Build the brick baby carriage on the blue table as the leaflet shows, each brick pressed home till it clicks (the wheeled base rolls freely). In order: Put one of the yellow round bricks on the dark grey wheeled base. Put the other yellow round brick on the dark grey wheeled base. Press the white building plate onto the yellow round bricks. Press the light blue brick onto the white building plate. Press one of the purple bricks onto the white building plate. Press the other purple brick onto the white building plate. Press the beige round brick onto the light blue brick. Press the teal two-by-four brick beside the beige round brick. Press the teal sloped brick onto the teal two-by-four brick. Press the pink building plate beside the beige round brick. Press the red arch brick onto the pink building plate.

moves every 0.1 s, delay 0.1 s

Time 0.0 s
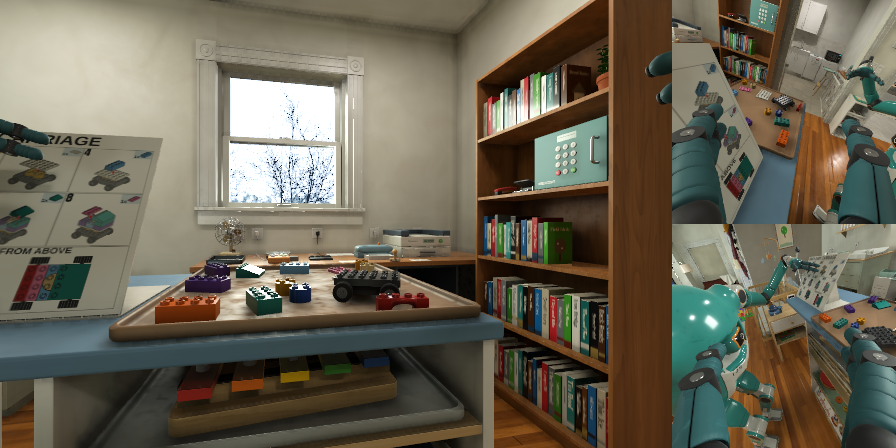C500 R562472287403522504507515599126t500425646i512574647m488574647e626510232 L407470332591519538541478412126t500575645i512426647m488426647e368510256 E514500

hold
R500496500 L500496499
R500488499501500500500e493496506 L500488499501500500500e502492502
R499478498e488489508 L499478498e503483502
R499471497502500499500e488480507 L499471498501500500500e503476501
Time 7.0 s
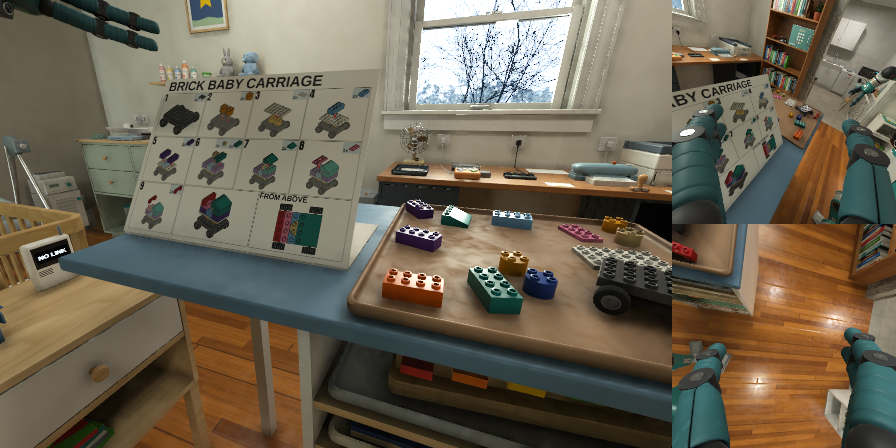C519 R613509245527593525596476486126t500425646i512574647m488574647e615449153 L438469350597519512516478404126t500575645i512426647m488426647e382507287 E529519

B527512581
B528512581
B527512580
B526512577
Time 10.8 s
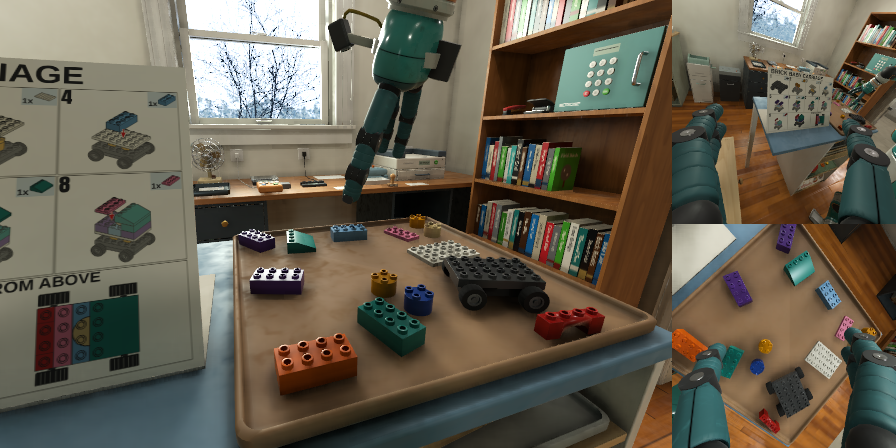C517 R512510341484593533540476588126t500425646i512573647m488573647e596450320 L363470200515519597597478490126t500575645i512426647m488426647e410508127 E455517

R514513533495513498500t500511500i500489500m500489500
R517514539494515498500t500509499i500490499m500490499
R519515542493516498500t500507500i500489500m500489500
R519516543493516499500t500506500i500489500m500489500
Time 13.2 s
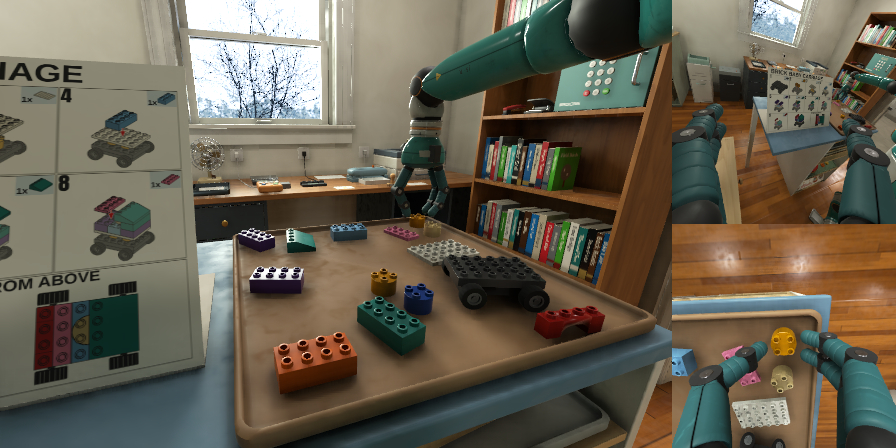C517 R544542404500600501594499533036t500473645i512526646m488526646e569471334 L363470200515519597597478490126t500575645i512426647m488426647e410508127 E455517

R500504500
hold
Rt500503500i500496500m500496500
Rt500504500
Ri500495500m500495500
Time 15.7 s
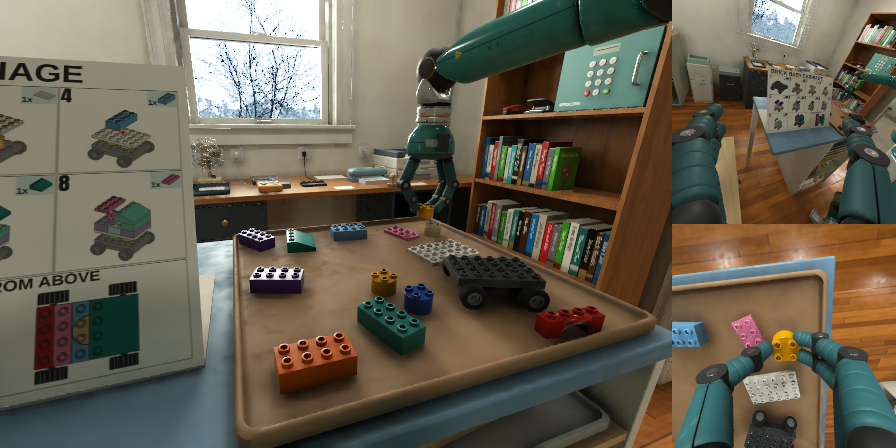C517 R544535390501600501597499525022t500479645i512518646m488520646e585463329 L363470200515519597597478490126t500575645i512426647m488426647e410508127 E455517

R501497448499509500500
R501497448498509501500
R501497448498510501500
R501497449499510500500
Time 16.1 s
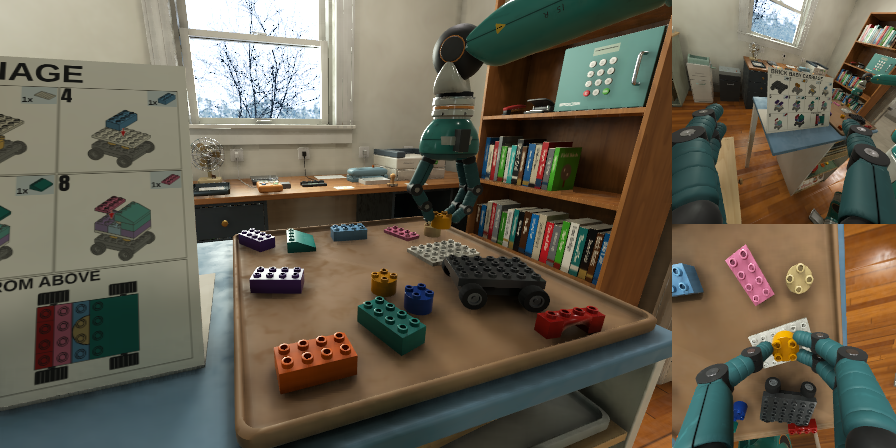C517 R544533368501600501599499512022t500480645i512518646m488520646e598455321 L363470200515519597597478490126t500575645i512426647m488426647e410508127 E455517

R500498449499509500500
R500499452498508500500
R501501457498508500500
R501502464499506500500
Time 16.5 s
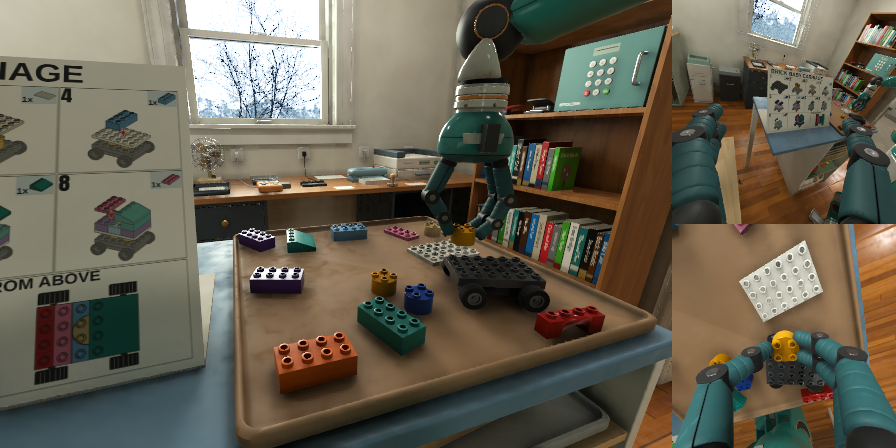C517 R544532347501600500600499499022t500480645i512518646m488520646e606449313 L363470200515519597597478490126t500575645i512426647m488426647e410508127 E455517

R500501472499505500500
R500501484
R500501494
hold
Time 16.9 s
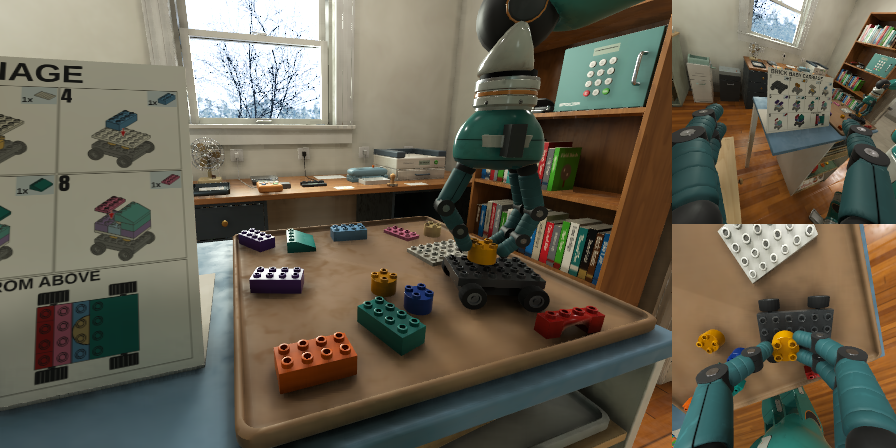C517 R544532335501600499600499491022t500480645i512518646m488520646e608446309 L363470200515519597597478490126t500575645i512426647m488426647e410508127 E455517

hold
R500501503
R499502505
R499502504
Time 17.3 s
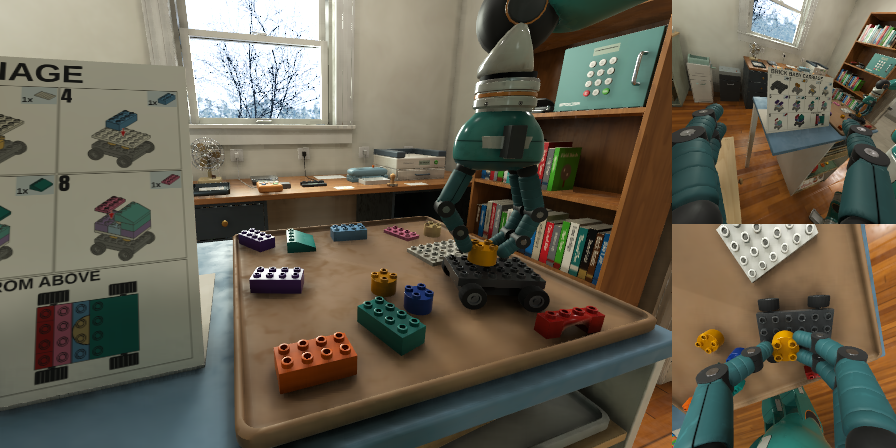C517 R544533335501600499600499491022t500480645i512518646m488520646e608447309 L363470200515519597597478490126t500575645i512426647m488426647e410508127 E455517

hold
R500500500501500500500
hold
hold
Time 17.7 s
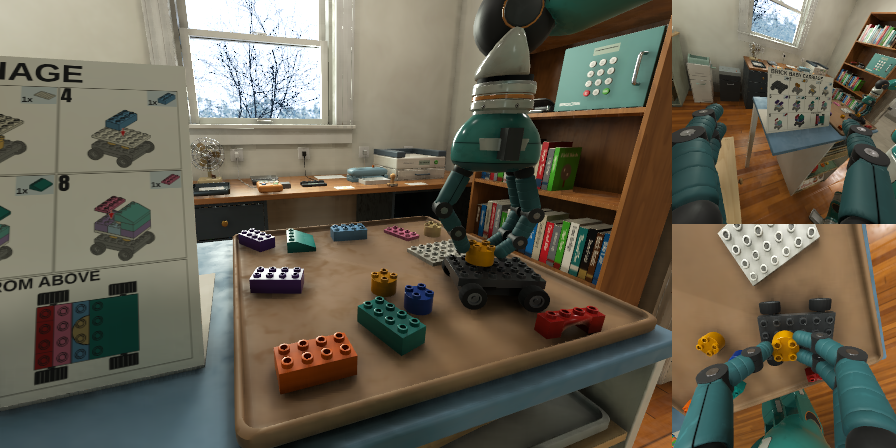C517 R544533336501600499600499491022t500480645i512518646m488520646e608447310 L363470200515519597597478490126t500575645i512426647m488426647e410508127 E455517

hold
R500501501
R500503500
R500505500
R500505500
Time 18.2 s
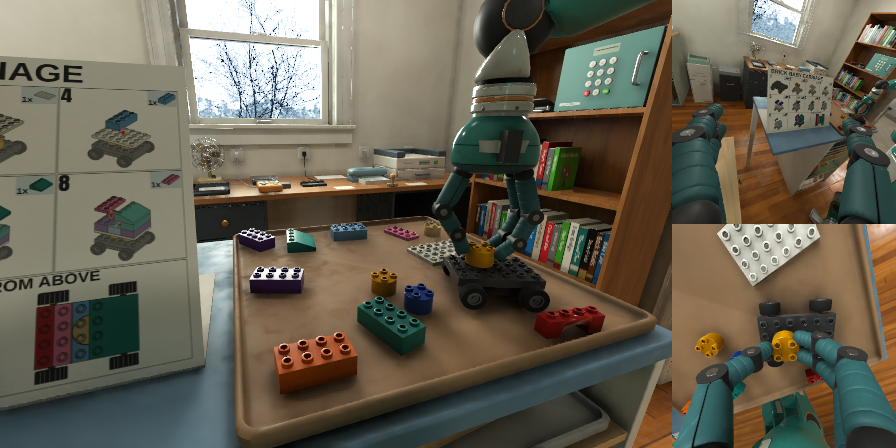C517 R544534336501600500600499491022t500480645i512518646m488520646e608447310 L363470200515519597597478490126t500575645i512426647m488426647e410508127 E455517

R500505500
R500507500
R500508500500500499500
R500509500
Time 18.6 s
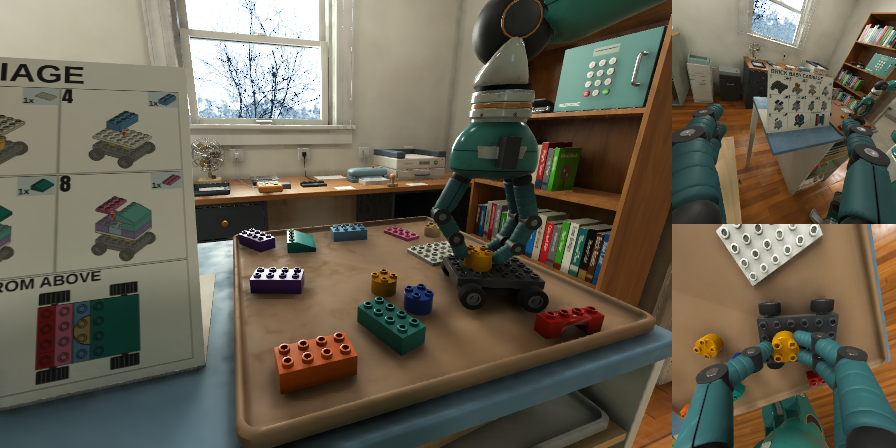C517 R544536336501600500600499491022t500480645i512518646m488520646e608448311 L363470200515519597597478490126t500575645i512426647m488426647e410508127 E455517

R501509500500500499500
R501509500
hold
R502509500
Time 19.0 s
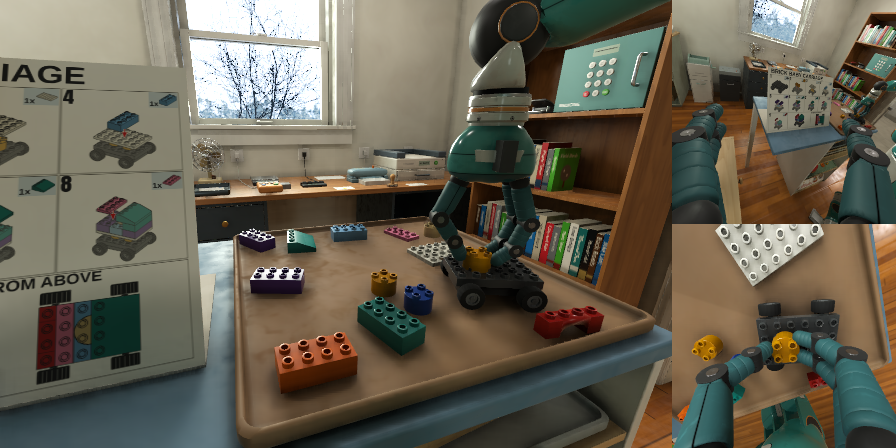C517 R544536336502600501600498491022t500480644i512517646m488520646e607448312 L363471200515519597597478490126t500575645i512426647m488426647e410508127 E455517

hold
hold
hold
R500504500
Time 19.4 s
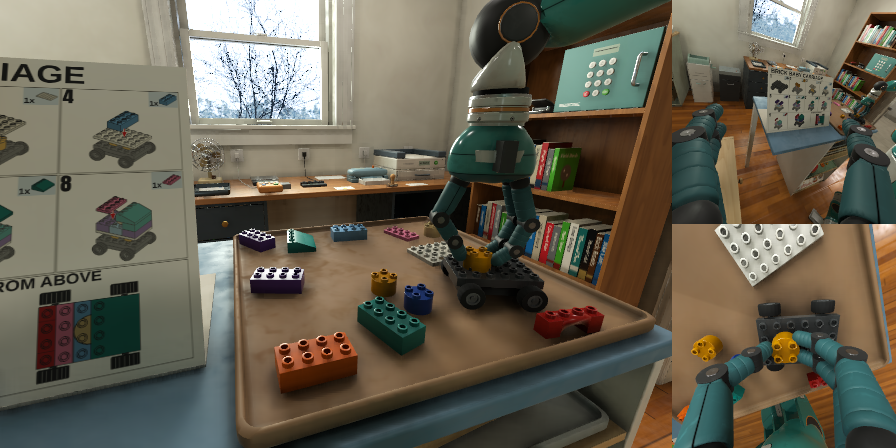C517 R544536336502600501600498491022t500480644i512517646m488520646e607448312 L363470200515519597597478490126t500575645i512426647m488426647e410508127 E455517

R499500500500500500500t500515494i500489496m500487496
R499499500t500505498i500496499m500495499
Rt500499500i500501500m500501500
Rt500498500i500502500m500502500
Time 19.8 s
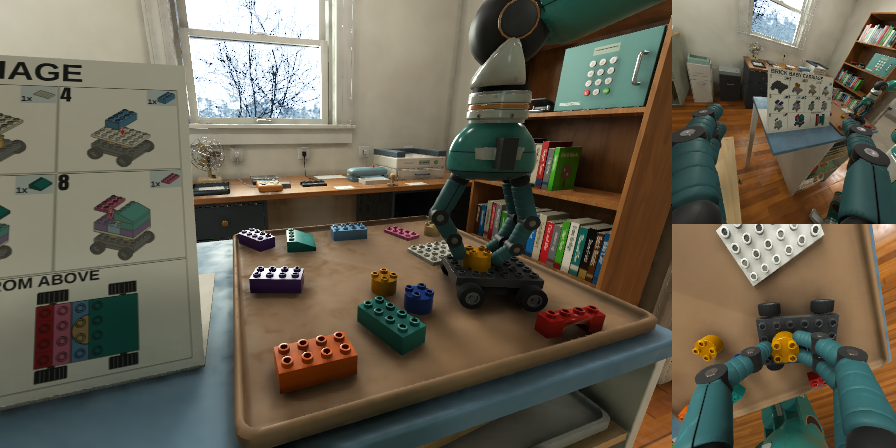C517 R544535336502600500600498491024t500478645i512518646m488520646e607448311 L363470200515519597597478490126t500575645i512426647m488426647e410507127 E455517

Rt500498500i500503500m500503500
Rt500497500i500503500m500503500
Ri500503500
Ri500505500m500502500
Rt500499500
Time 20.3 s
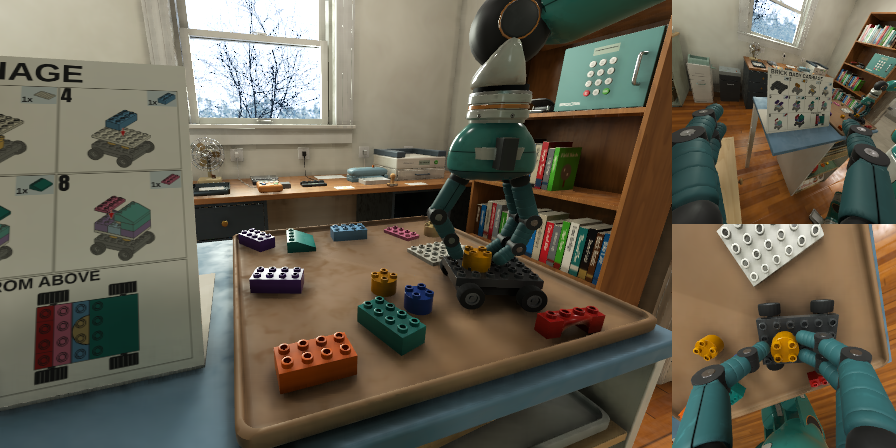C517 R544535336502600501600498491031t500475645i512522646m488524646e607448311 L363470200515519597597478490126t500575645i512426647m488426647e410507127 E455517

Rt500499500m500502500
R500498500t500496500i500504500m500503500
R499488500m500503500
R497477500500499500500
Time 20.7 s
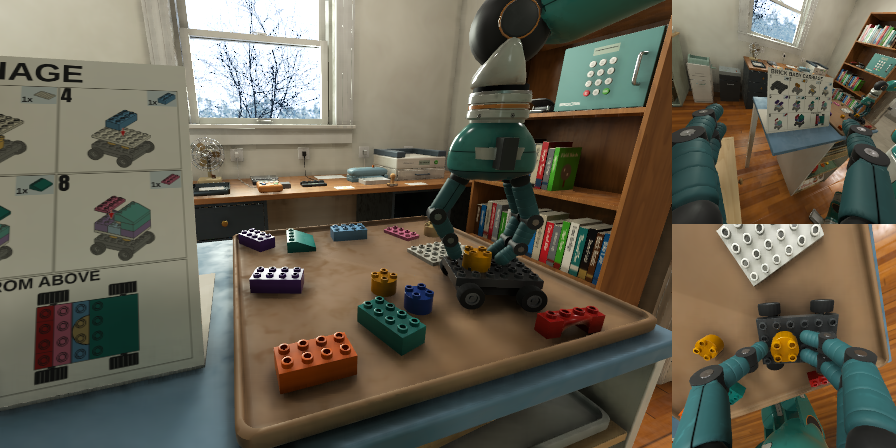C517 R544535336502600501600498491036t500473645i512526646m488526646e607448311 L363470200515519597597478490126t500575645i512426647m488426647e410508127 E455517

R490475499500494500500
R483481499500489500500
R478490499500486500500
R476498499500483500500
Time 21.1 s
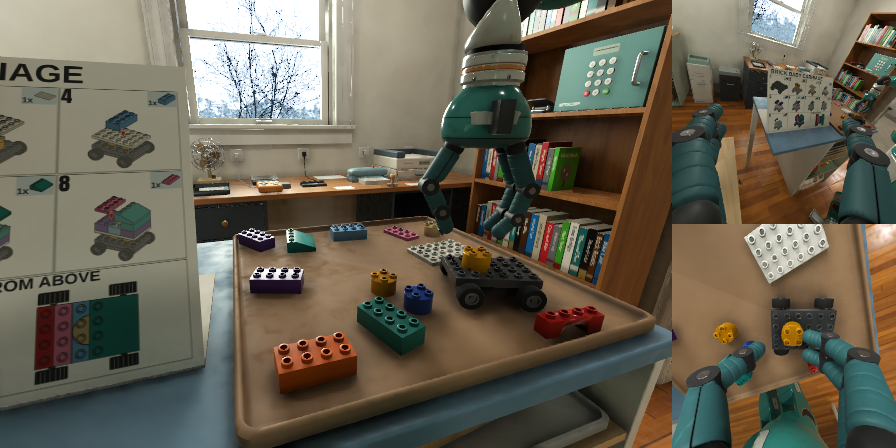C517 R539526336501600501600499500041t500470645i512528646m488528646e607447311 L363470200515519597597478490126t500575645i512426647m488426647e410508127 E455517

R475502498500482500500
R476504498500482500500
R478509499500482501500e483507514
R479513499500482501500
